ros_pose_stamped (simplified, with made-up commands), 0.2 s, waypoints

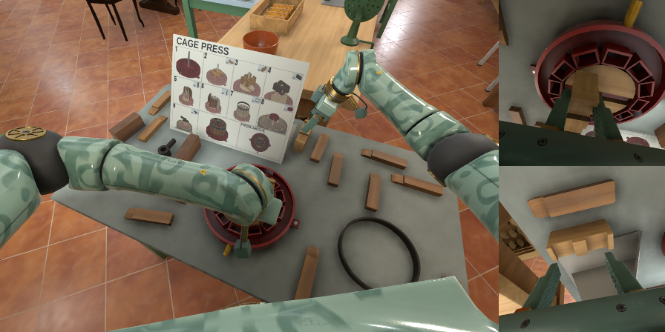R 614 -267 97, 19 29 -94, -83 56 0, 65. L 346 -58 95, 30 -17 -94, 50 86 0, 32. Base. Camera 122 -10 592, 57 -8 -82, -13 -99 0
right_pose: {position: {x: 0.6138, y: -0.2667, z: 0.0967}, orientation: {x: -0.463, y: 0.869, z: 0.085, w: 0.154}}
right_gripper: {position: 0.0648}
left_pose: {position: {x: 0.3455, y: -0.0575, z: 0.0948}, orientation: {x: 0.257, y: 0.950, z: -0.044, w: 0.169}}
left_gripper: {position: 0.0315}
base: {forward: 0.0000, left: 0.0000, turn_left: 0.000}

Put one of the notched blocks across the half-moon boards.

right_pose: {position: {x: 0.6133, y: -0.2673, z: 0.0872}, orientation: {x: -0.463, y: 0.869, z: 0.085, w: 0.154}}
right_gripper: {position: 0.0484}
left_pose: {position: {x: 0.3511, y: -0.0566, z: 0.0910}, orientation: {x: 0.257, y: 0.950, z: -0.044, w: 0.169}}
left_gripper: {position: 0.0215}
base: {forward: 0.0001, left: 0.0000, turn_left: 0.000}
